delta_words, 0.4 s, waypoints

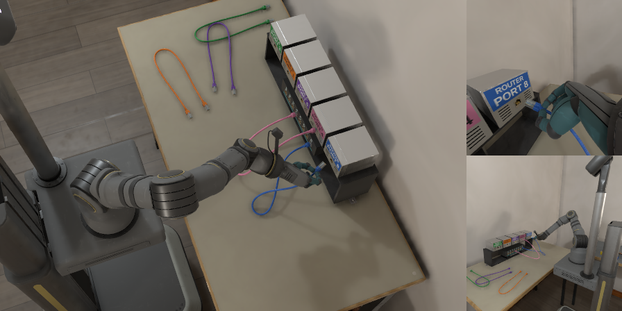R 247 1412 665, 70 57 43, 55 -5 -83, 0, tips 14 33 90, 15 47 92, 6 37 53. Base. Camera 2351, 2 89 45, 100 -2 0

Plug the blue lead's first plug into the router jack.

R right 3 down 22 away 1 open 1t506526478i508472474 B500500500
